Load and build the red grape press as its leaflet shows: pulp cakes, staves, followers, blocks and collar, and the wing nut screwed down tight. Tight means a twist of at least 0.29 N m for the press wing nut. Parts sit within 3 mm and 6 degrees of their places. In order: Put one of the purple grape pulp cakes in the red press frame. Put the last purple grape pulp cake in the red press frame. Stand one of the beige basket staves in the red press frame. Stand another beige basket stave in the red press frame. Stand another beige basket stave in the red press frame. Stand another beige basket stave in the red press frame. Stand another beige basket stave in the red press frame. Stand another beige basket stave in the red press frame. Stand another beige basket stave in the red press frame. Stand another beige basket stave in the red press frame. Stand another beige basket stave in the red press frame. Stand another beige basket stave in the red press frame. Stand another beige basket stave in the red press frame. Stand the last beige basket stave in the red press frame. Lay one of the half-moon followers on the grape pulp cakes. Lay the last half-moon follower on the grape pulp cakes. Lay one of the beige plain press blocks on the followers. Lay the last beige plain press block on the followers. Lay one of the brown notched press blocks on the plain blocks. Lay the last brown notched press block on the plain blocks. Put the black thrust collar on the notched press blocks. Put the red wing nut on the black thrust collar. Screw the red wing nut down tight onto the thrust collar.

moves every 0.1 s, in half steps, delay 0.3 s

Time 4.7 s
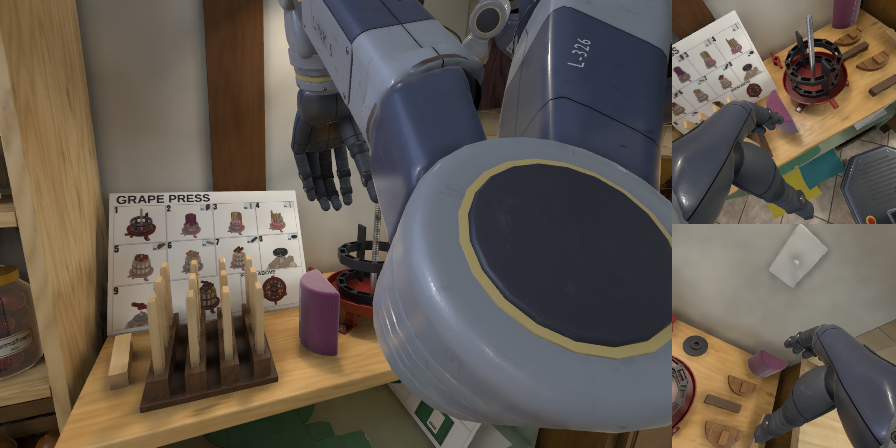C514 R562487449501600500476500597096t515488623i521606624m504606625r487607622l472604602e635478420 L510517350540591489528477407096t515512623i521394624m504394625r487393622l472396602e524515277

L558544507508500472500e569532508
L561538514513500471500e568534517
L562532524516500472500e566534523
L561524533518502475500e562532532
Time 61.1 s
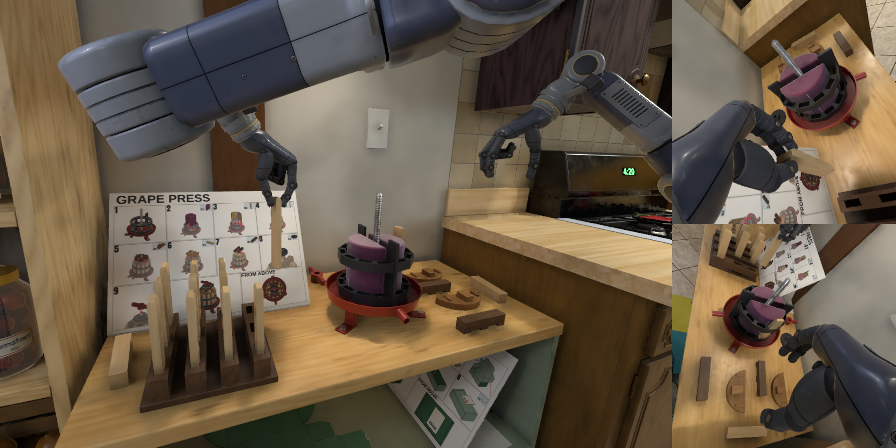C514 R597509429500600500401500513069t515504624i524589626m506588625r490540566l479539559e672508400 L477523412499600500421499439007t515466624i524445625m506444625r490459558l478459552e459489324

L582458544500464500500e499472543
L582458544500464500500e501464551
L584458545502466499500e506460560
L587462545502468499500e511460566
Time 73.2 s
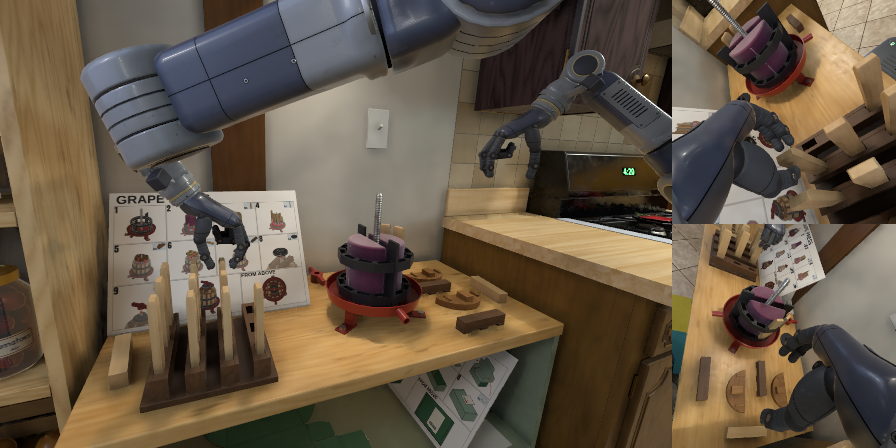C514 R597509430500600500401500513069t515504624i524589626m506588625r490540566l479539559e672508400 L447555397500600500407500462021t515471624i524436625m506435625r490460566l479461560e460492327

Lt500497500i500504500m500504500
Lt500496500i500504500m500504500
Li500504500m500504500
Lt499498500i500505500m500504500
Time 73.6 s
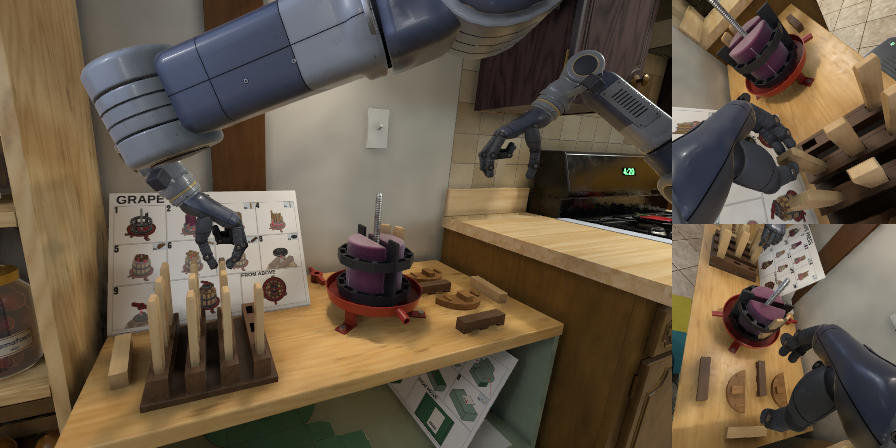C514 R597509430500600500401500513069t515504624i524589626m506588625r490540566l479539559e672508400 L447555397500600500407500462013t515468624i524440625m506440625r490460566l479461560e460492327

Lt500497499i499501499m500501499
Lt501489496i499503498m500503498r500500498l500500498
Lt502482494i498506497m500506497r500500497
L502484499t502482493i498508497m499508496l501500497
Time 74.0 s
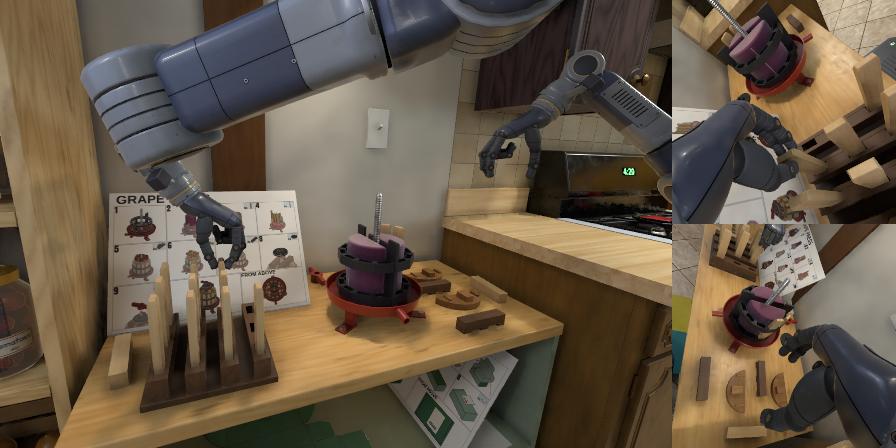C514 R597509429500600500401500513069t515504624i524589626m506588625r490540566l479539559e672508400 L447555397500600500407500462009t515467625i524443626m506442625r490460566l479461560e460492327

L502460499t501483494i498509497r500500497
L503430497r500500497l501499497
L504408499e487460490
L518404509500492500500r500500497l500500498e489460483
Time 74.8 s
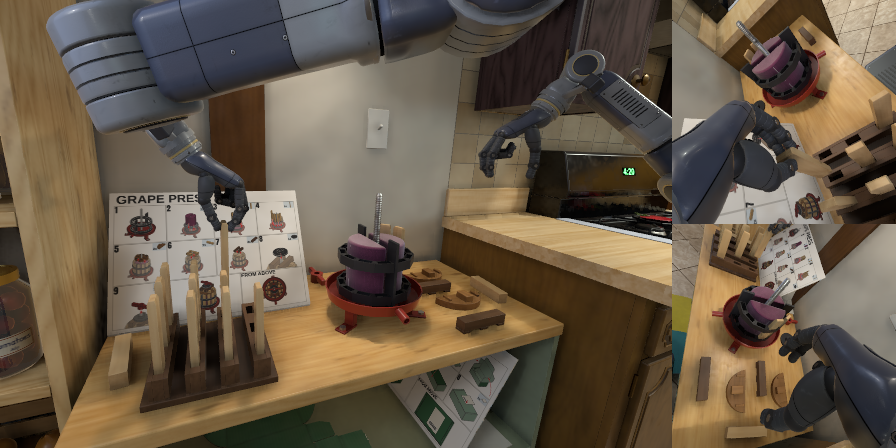C514 R597509429500600500401500513069t515504624i524589626m506588625r490540566l479539559e672508400 L451533400500600500410500456007t515464624i523442625m505442625r490460559l479460554e457483322

L578468547500462500500r500499498l500499498e499494498
L577468546502462499500e497486505
L577468546502462499500e496480511
L578470545500462500500r499499499
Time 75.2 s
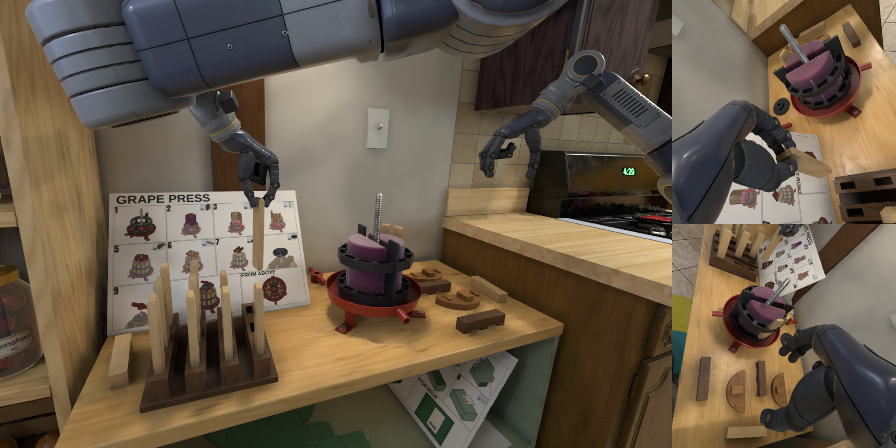C514 R597509430500600500401500513069t515504624i524589626m506588625r490540566l479539559e672508400 L467524410499600500426499433007t515464624i523442625m505442625r490459557l479459552e457483320

L579468546500462500500
L578468547502460499500
L577468546502460499500e501460548
L578468545502462499500e506448560
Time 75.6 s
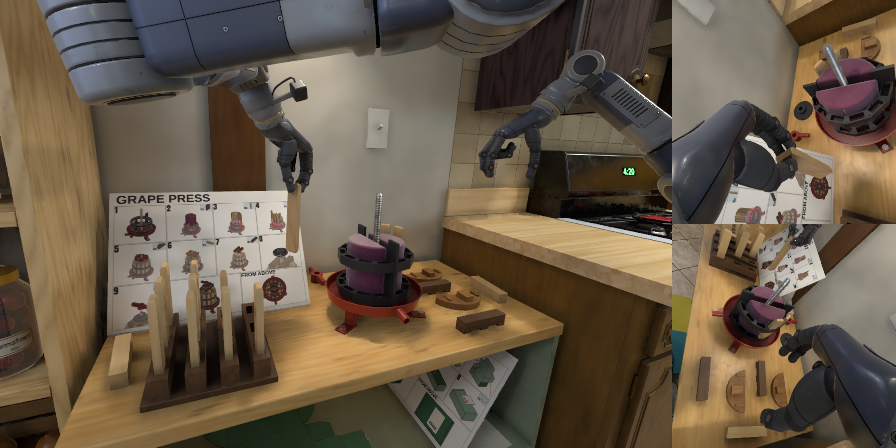C514 R597509429500600500401500513069t515504624i524589626m506588625r490540566l479539559e672508400 L484518421499600499447499415007t515464624i523442625m505442625r490458556l478459551e456478325

L577468546500462500500
L577468546500462500500
L577468546502462499500
L575470544502462499500e537454583
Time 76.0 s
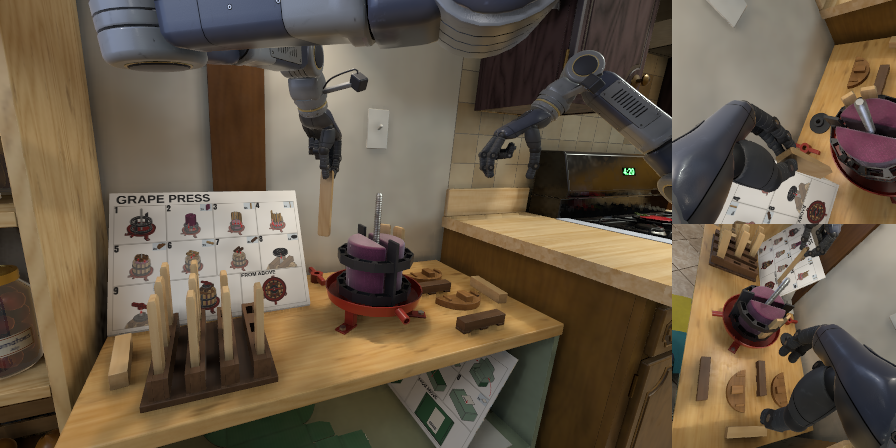C514 R597509429500600500401500513069t515504624i524589626m506588625r490540566l479539559e672508400 L501511431500600499474499403007t515464624i523442625m505442625r490458556l478459551e457467338

L574472543500462500500
L562484534500468500500
L543500524502478499500
L523508512503488500500
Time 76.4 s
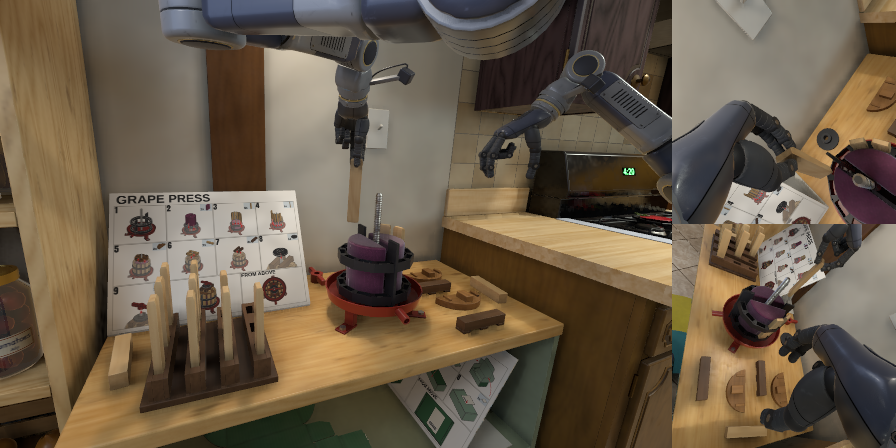C514 R597509430500600500401500513069t515504624i524589626m506588625r490540566l479539559e672508400 L517505442500600499502499400007t515464624i523442625m505442625r490458556l478459551e465458356

L507506502
L500502497
hold
hold
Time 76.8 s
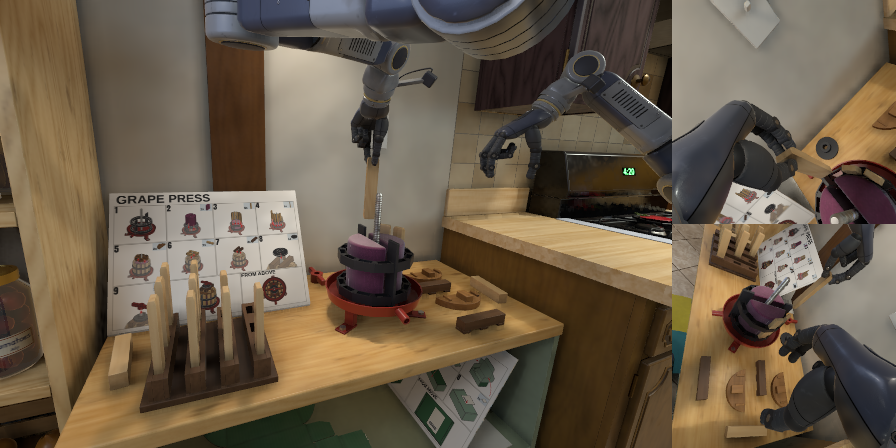C514 R598509430500600500401500513069t515504624i524589626m506588625r490540566l479539559e673508400 L523506446500600500513500401007t515464624i523442625m505442625r490458556l478459551e470457363

Lt500484495r500499500l500499500
hold
hold
L499498496
hold
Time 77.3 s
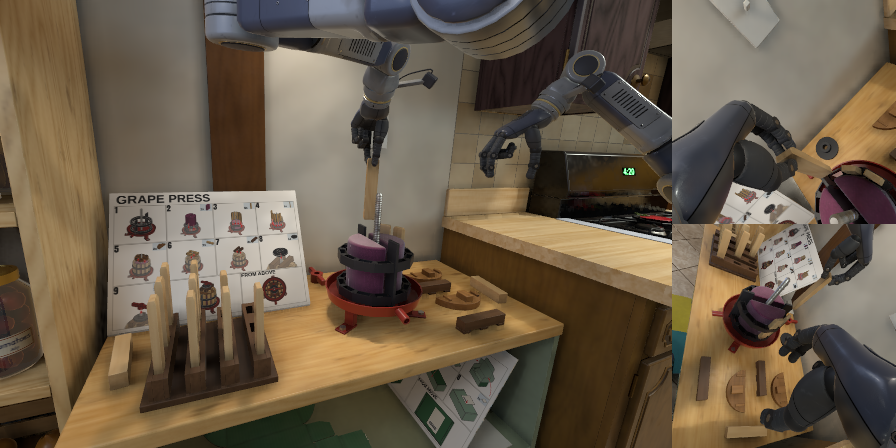C514 R598509430500600500401500513069t515504624i524589626m506588625r490540566l479539559e673508400 L523506446500600500512500401007t515464624i523442625m505442625r490457556l478458551e470457363

hold
hold
L500504500499496498500
L501510502499494496500
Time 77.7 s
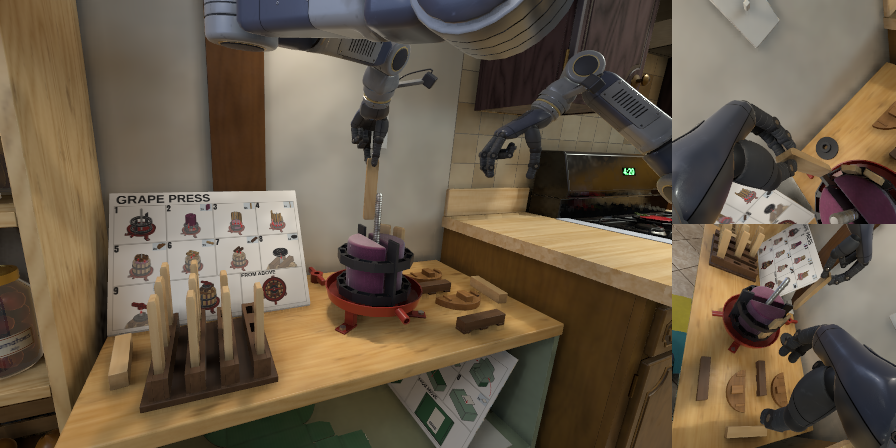C514 R597509430500600500401500513069t515504624i524589626m506588625r490540566l479539559e673508400 L523506445500600500512500401007t514464624i523443625m505442625r490457556l478458551e470457363

L500522500
L499534498e497516500
L499544496e497520500
L498548494e497524500
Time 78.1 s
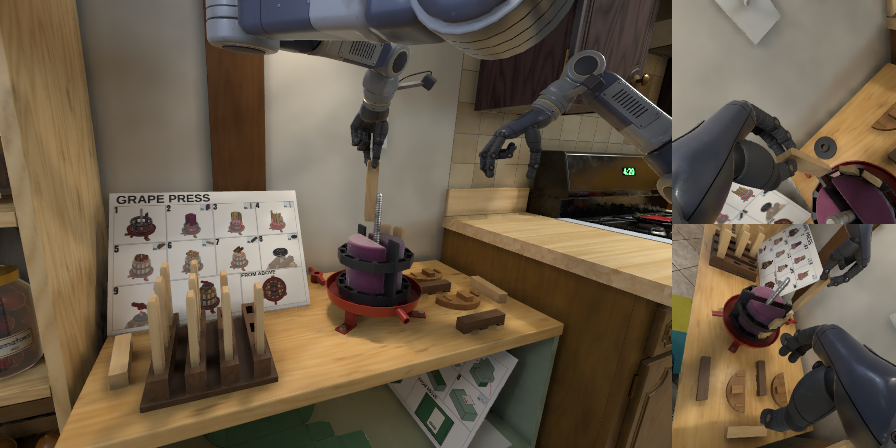C514 R598509430500600500401500513069t515504624i524589626m506588625r490540566l479539559e673508400 L523508446502600500515500401007t514464624i523443625m505442625r490457556l478458551e470459364

L499540496e500520500
Re501500504 L499526496
L500514497
L500506497
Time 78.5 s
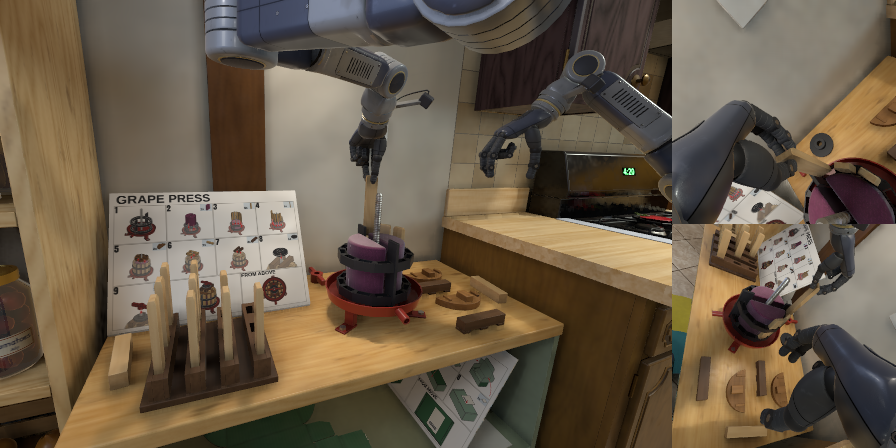C514 R597509430500600500401500513069t515504624i524589626m506588625r490540566l479539559e672508400 L523518446502600500515500401007t514464624i523443625m505442625r490457556l478458551e470463364

L502512496
L500510497
L499506498
hold
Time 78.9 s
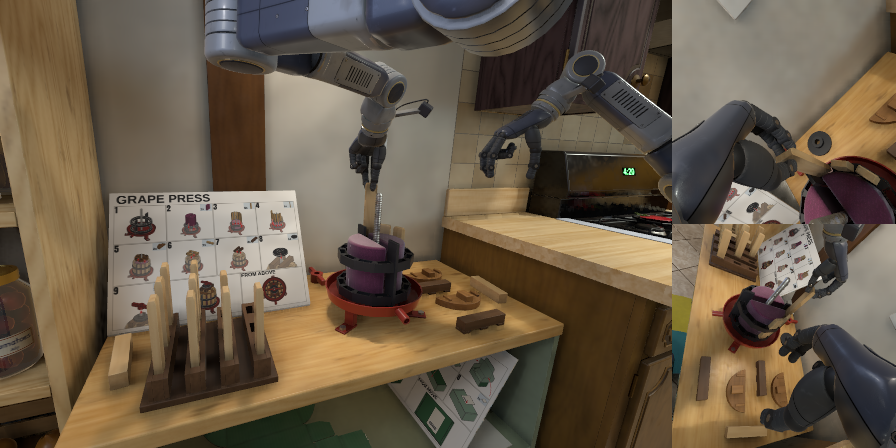C514 R598509430500600500401500513069t515504624i524589626m506588625r490540566l479539559e673508400 L523521446502600500515500401007t514464624i523443625m505442625r490457556l478458551e470464364

hold
hold
L500512497
L500530497
L500544497
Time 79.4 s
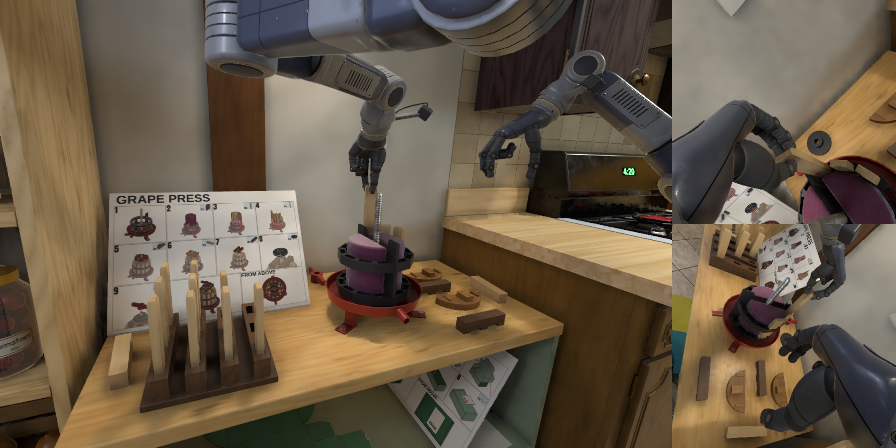C514 R597509430500600500401500513069t515504624i524589626m506588625r490540566l479539559e673508400 L523522446502600500515500401007t514464624i523443625m505442625r490457556l478458551e470464364

L500550497
L500552497
L499548498
L499538498t502484494m500507497e505520503
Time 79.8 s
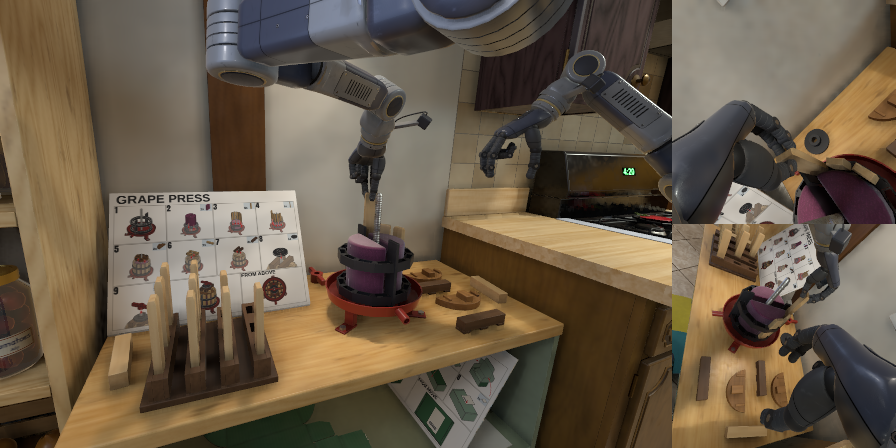C514 R597509430500600500401500513069t515504624i524589626m506588625r490540566l479539559e673508400 L523529446502600500515499401007t514464624i523443625m505442625r490457556l478458551e470470364

L500530497e504514502
L500530497e504516502
L500530497e504516502
L500526497
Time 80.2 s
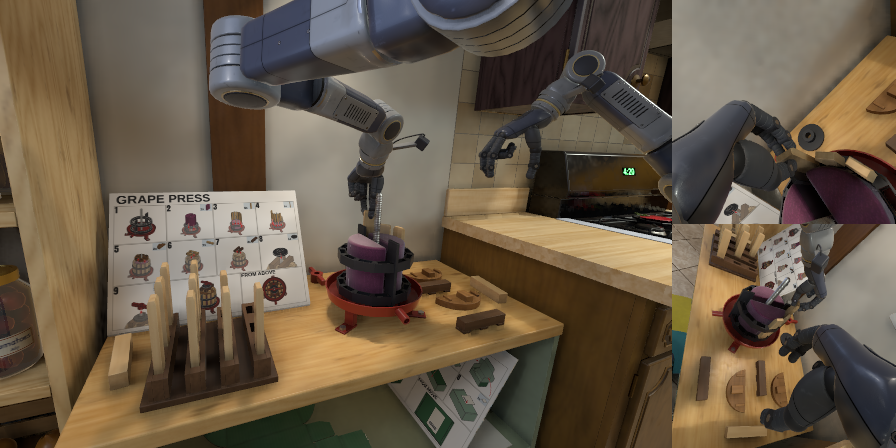C514 R597509430500600500401500513069t515504624i524589626m506588625r490540566l479539559e673508400 L523539446502600500515499401007t515464624i523443625m506442625r490457556l478458551e471475364

L500518497
hold
hold
Lt501488496i499507498m500506498
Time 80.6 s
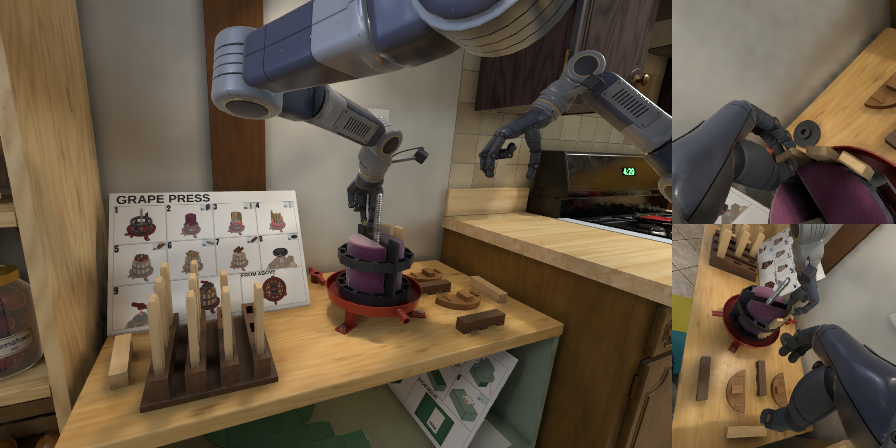C514 R597509430500600500401500513069t515504624i524589626m506588625r490540566l479539559e673508400 L523545446502600500515500401007t515464624i523443625m506442625r490457556l478458551e472478364

L499500498t500496499i500502499m500502499
Lt500501500i500499500m500499500
Lt500502500i500498500m500498500
Lt500503500i500497500m500497500
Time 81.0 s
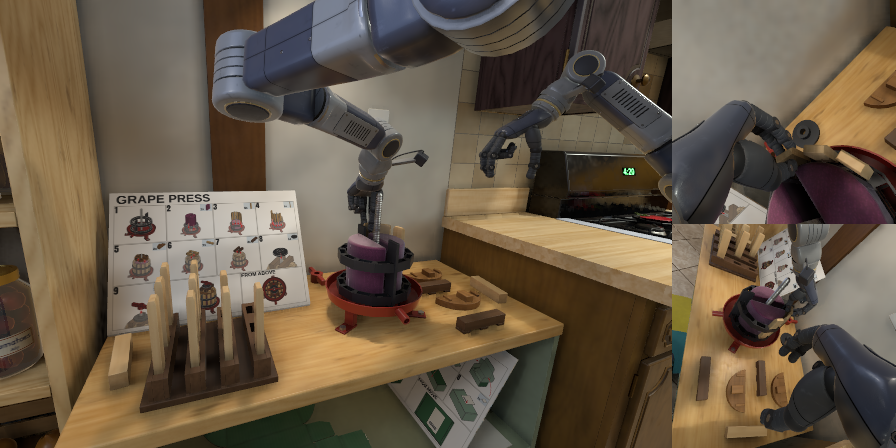C514 R598509430500600500401500513069t515504624i524589626m506588625r490540566l479539559e673508400 L523546446502600500515500401008t515465624i523442625m506442625r490457556l478458551e472478364

L500496497t500504500i500496500m500496500
L499476496t500508500i500493500m500493500r500502503l501502503
L495456494500498500500r500503504l500501503
L472462482500486500500t500504500r500502506l500501504e486478486
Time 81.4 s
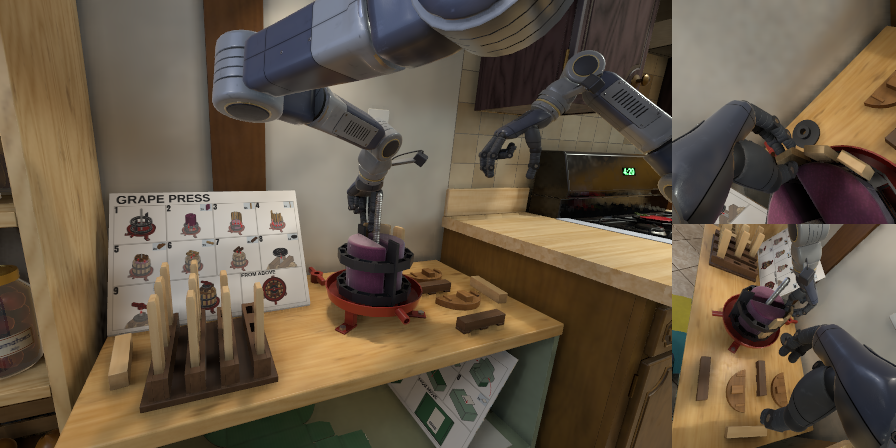C514 R597509430500600500401500513069t515504624i524589626m506588625r490540566l479539559e673508400 L523546446502600500515500401014t515468624i523439625m506439625r490457556l478458551e472478364

L445480468500472500500i500498500l500501502e476482471
L429494458500464500500r500500503l501502504
L426502454500462500500r500500502
L426504454498462501500r500500502l501501504
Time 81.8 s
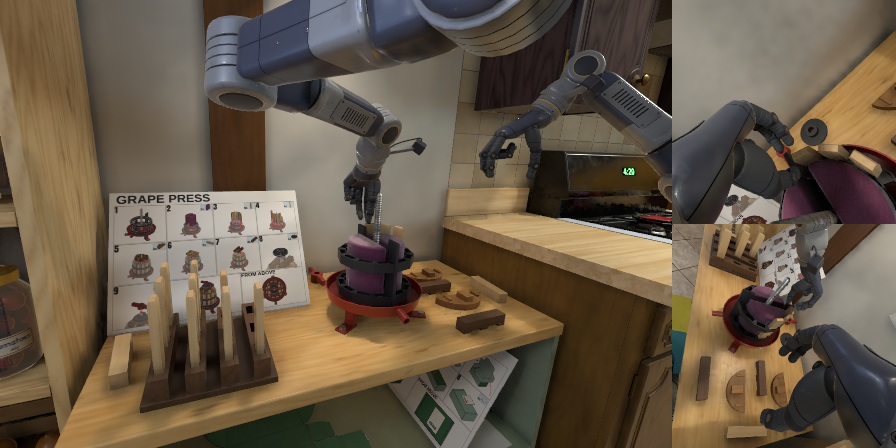C514 R598509430500600500401500513069t515504624i524589626m506588625r490540566l479539559e673508400 L517539442502600500525500403026t514474624i523433625m506433625r490460562l478459555e468474360

L426504457498462501500r500500502l500500502e481498464
L428504456500462500500r500500502e481496461
L428504456500462500500e483500460
L428506456498462501500r500500501
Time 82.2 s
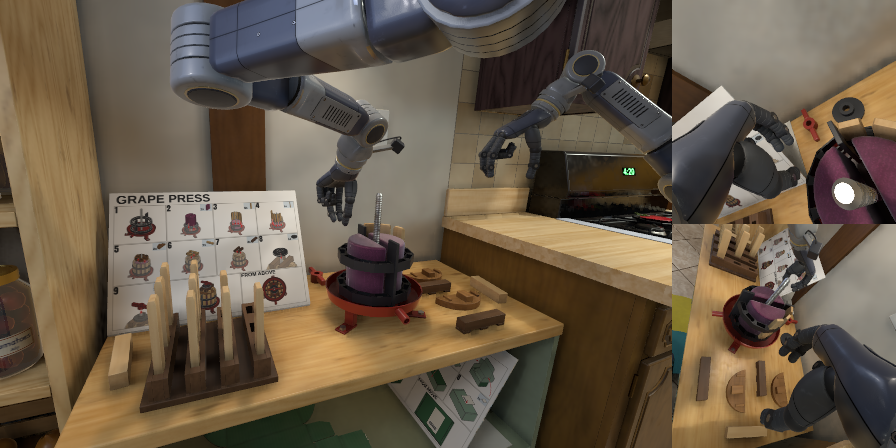C514 R597509430500600500401500513069t515504624i524589626m506588625r490540566l479539559e673508400 L501540433502600500552499415026t514474624i523433625m506433625r490460564l479461559e463475351

L425506456498462501500
L426504454498462501500e488502463
L428504456498462501500e489500465
L428504456498462501500e493504469
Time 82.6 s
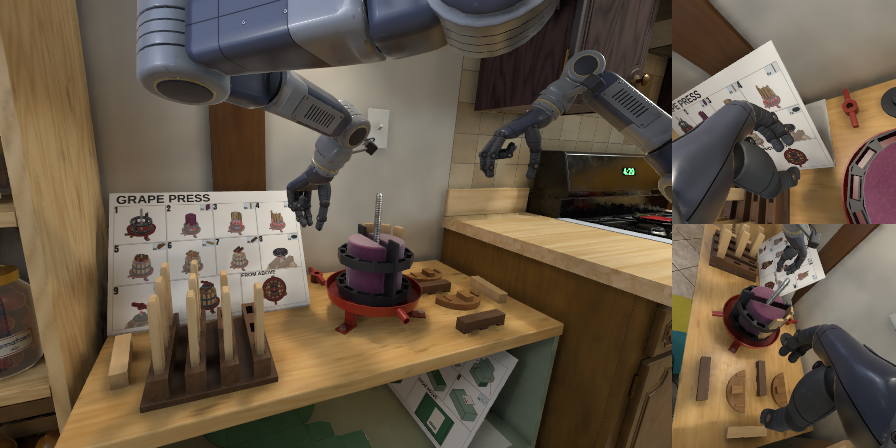C514 R597509430500600500401500513069t515504624i524589626m506588625r490540566l479539559e673508400 L485541424501600501574499433026t514474624i523433625m506433625r490460566l478461559e459476341

L428504456500462500500e493504467
L428504456500462500500e495504468
L428504456498462501500e496504473
L428504456498462501500e497506474
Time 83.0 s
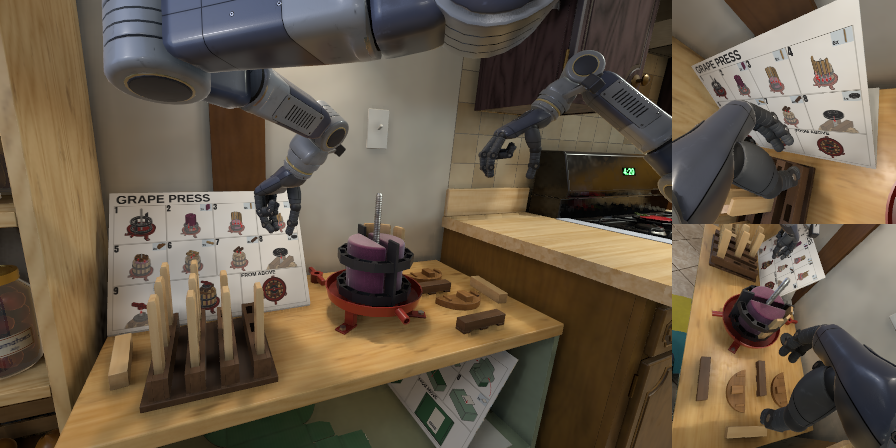C514 R597509430500600500401500513069t515504624i524589626m506588625r490540566l479539559e673508400 L469542414501600501590499457026t514474624i523433625m506433625r490460566l478461559e457476333

L428504456501462502500e498504476
L426504457501462502500e498500478
L428504456498462501500
L429502458498462501500
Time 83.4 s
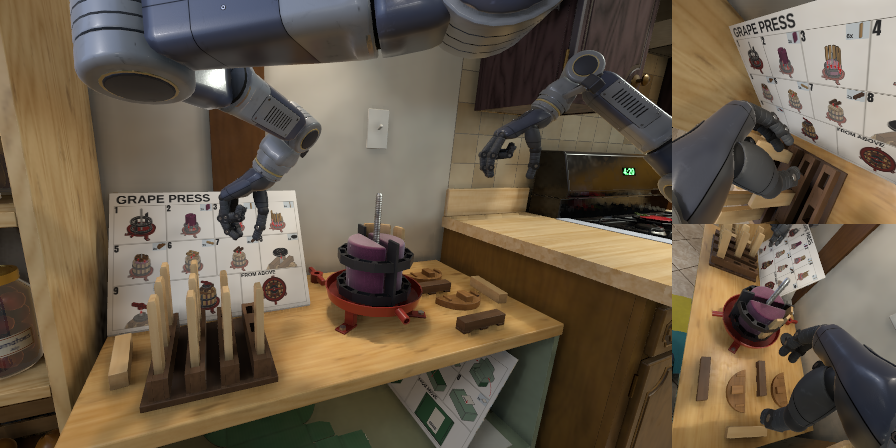C514 R597509430500600500401500513069t515504624i524589626m506588625r490540566l479539559e673508400 L453543405501600501599499485026t514474624i523433625m506433625r490460566l478461559e456477326

L429504458500462500500
L429504458500462500500e501506492
L432504458498464501500e500502497
L446502466498472501500e500500500
